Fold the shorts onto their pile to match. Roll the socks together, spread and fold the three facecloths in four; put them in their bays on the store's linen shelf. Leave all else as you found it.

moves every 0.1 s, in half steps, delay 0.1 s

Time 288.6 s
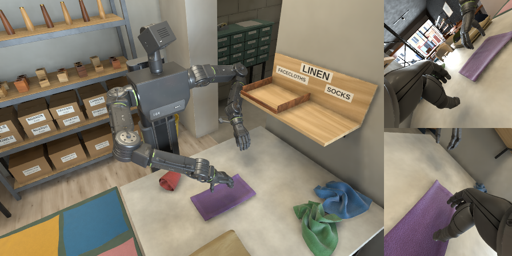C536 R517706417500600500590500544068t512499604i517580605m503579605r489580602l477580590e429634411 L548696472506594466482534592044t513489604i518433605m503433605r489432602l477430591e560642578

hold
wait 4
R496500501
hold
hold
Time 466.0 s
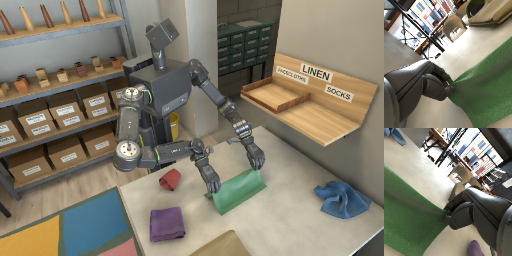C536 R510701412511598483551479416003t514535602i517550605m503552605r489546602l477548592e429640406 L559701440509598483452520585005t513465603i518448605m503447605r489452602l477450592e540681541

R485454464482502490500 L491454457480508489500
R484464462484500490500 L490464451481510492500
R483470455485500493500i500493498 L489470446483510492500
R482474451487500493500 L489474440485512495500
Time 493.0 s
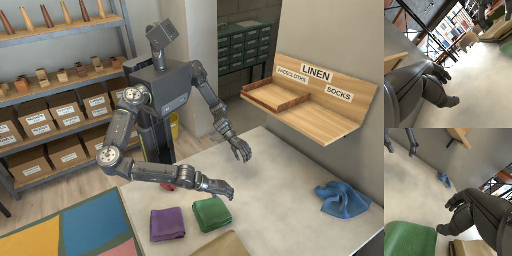C536 R521693398527596500596473498041t513513605i518566605m504566605r489566602l477568592e414649409 L545696449526589462450547573039t512487605i518435605m503435605r489434602l477433592e528692555

R593464524498522500500 L472454478500480500500
R591464524500522500500 L474454478500480498500
R577470521500518500500 L478460481500484498500
R560476517500514500500 L483468486500488500500
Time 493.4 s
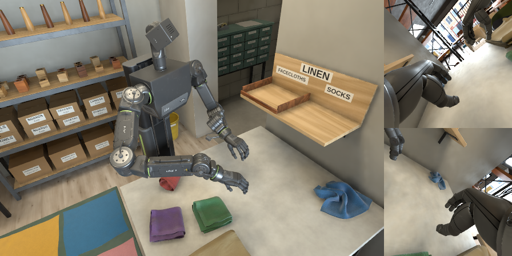C536 R534689401527596497596473489041t513513605i518566605m504566605r489566602l477568592e424650409 L542689445530589464443546568038t512486605i518435605m503435605r489434602l477433592e524692547

R536484512 L490480492500492500500
R519490508498504498500
hold
hold
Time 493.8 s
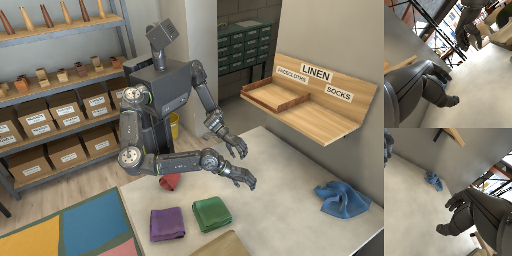C536 R540686402527596495595473484041t513513605i518566605m504566605r489566602l477568592e431651410 L540686443532589466440546565038t512486605i518435605m503435605r489434602l477433592e522692542

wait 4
R498500502 L501500504
hold
hold
R499498504
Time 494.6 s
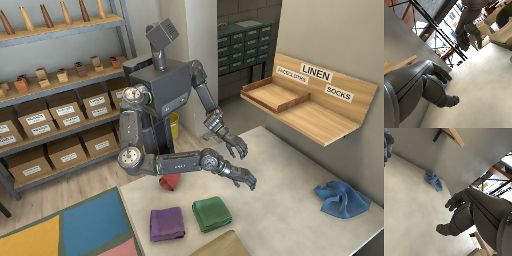C536 R540687402527596495595472484041t513513605i518566605m504566605r489566602l477568592e431652410 L540687444532589466440546565038t512486605i518435605m503435605r489434602l477433592e522692542

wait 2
R500500502 L500500502
R500508502e502504498 L500510502e506508499
R500526502e502520498 L500526502e506524499
R500544502e502538498 L500544502e506542501
R500556502e504552501 L500554502e502552500
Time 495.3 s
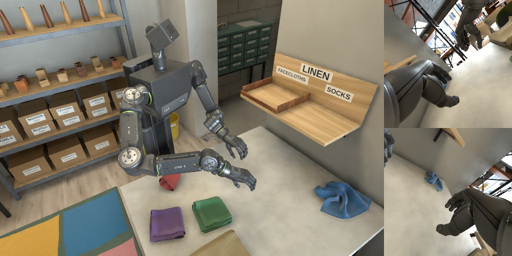C536 R540689402527596495595472484041t513513605i518566605m504566605r489566602l477568592e431654410 L540689444532589466440547565038t512486605i518435605m503435605r489434602l477433592e522695542

R500556502e502556500 L500556502e500556500
R499544504e502550500 L500544502e500550498
Le503532497
hold
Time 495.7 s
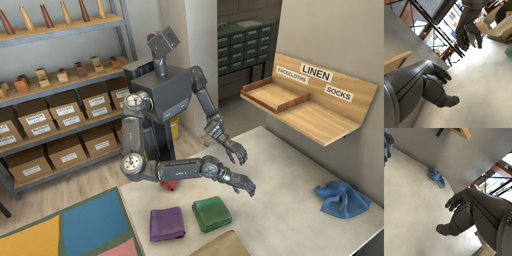C536 R540698402527596495595472484041t513513605i518566605m504566605r489566602l477568592e431662410 L540698444532589466440546565038t512486605i518435605m503435605r489434602l477433592e522703542

hold
hold
R500500502
B503499503
B512498509
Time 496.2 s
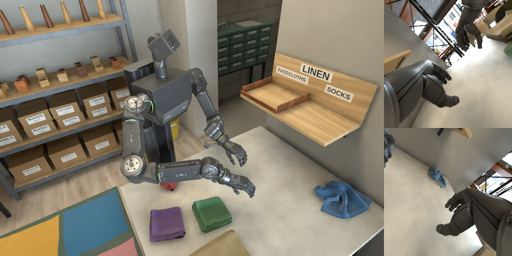C536 R540698402527596495595472484041t513513605i518566605m504566605r489566602l477568592e432663409 L540698444532589466440547565038t512486605i518435605m503435605r489434602l477433592e523704542

L500502502 B524495518
B536493526
B545492533
B552491538
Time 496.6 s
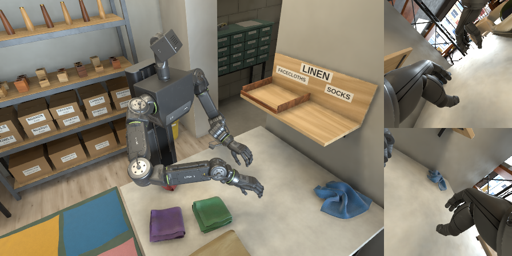C536 R554698399528596497595472490041t513513605i518566605m504566605r489566602l477568592e449663398 L552698441534588468437547562038t512486605i518435605m503435605r489434602l477433592e530704536

B555491541
B554491541
B551491538
B545492533
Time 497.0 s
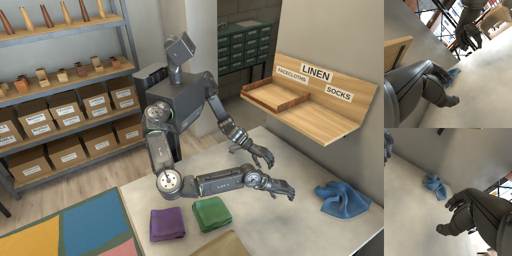C536 R580699395528596500596472499041t513513605i518566605m504566605r489566602l477568592e471663386 L574699436537589472431546555038t512486605i518435605m503435605r489434602l477433592e540704531

B536493527
L497496503 B524496519
B512498510
hold
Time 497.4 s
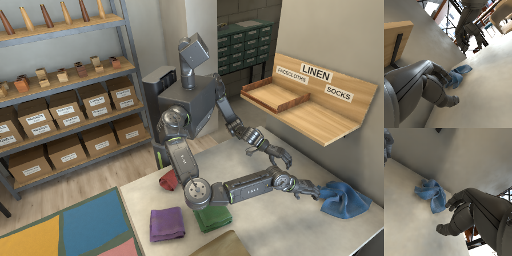C536 R601699394527596502596473507041t513513605i518566605m504566605r489566602l477568592e493663376 L591699434539589475426546549038t512486605i518435605m503435605r489434602l477433592e550704526

hold
hold
hold
hold
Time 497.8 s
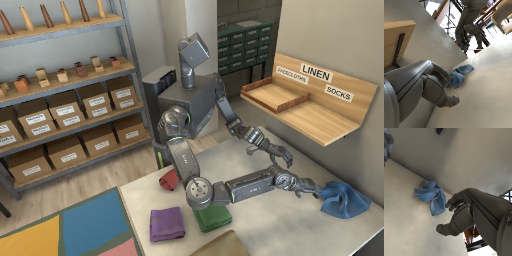C536 R601698395528596502596472508041t513513605i518566605m504566605r489566602l477568592e494663376 L591698435539588475426547549038t512486605i518435605m503435605r489434602l477433592e550704526

hold
hold
hold
hold
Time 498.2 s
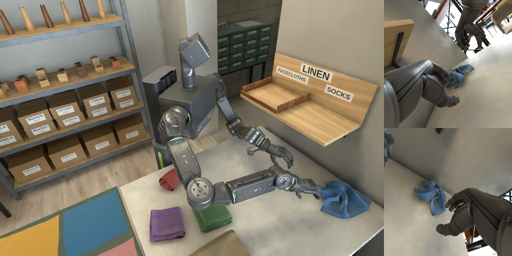C536 R602698395528596502596472508041t513513605i518566605m504566605r489566602l477568592e494663375 L592698435539589475426547549038t512486605i518435605m503435605r489434602l477433592e550704526

R518502504500504502500
R536508504499510504500
R558514507501516506500
R570522507500522508500
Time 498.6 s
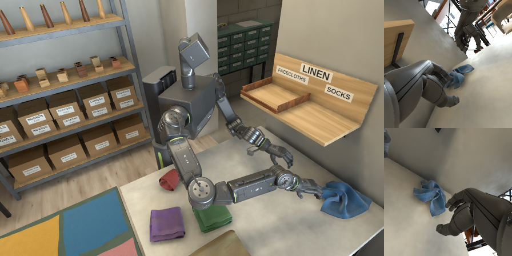C536 R605699395526596501596474505041t513513605i518566605m504566605r489566602l477568592e499663378 L592698435539589475426546549038t512486605i518435605m503435605r489434602l477433592e550704526

R574528508500524508500
R571534505500526510500
R563540504500526510500
R555544502500526510500
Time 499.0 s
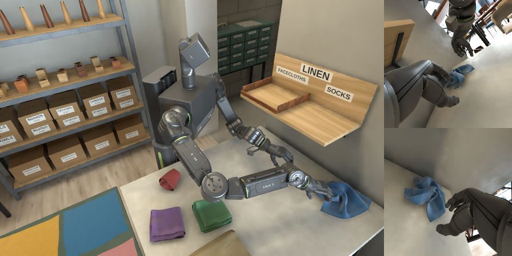C536 R616704395521598499597479492041t513513605i518566605m504566605r489566602l477568592e511665386 L592698435539589475426546549038t512486605i518435605m503435605r489434602l477433592e550704526

R547548502500526508500
R539550500500524508500
R531558499500520510500
R525562497500514510500
